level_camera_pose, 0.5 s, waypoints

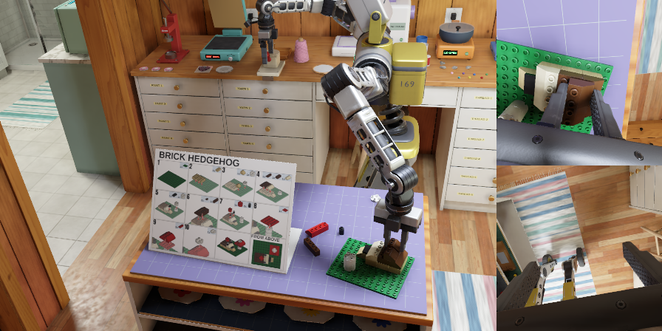R 20 791 2051, 0 100 0, 24 0 97, 110. L 317 945 1021, 0 100 0, 85 0 -52, 31. Base. Camera 1019, -4 55 84, 100 8 0
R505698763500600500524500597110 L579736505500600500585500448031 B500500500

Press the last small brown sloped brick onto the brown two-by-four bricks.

R505698762500600500524500597110 L579738505500600500585500448021
